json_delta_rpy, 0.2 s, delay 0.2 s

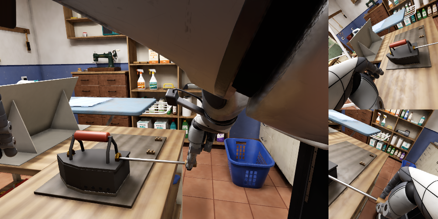R 443 66 98, 23 -9 -97, -37 -93 0, 2, tips 17 38 134, 17 64 135, 7 48 68, -12 46 60. L 749 217 207, 0 0 -100, -26 97 0, 104, tips 9 10 133, 25 -112 135, 6 -113 135, -11 -113 131. Camera 576 453 327, -18 -95 -24, -98 19 -2

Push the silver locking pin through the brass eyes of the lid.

{"right": {"position": {"x": 23.4, "y": -8.8, "z": -0.1}, "rotation": {"roll": 0.0, "pitch": 0.2, "yaw": -0.1}, "grip": 0.00}}
